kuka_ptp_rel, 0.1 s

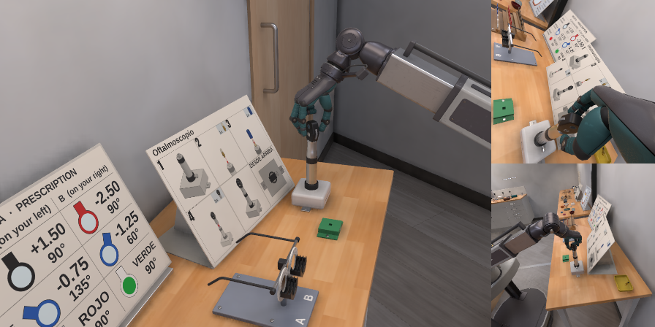R joints -6 114 139 27 -88 -43, 662 157 212, -1 0 -100, 58 82 0, 39, tips 15 20 122, 24 74 123, 6 74 123, -9 32 78, -18 32 70. Torso joints 510. Base. Camera 125 1098 646, 57 -70 -44, -79 -61 -5

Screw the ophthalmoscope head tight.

GRIP(27.1)
SET_thumb({thumb_x 0.0, thumb_y 3.0, thumb_z 0.0})
SET_index({index_x 0.0, index_y -3.0, index_z 0.0})
SET_middle({middle_x 0.0, middle_y -3.0, middle_z 0.0})
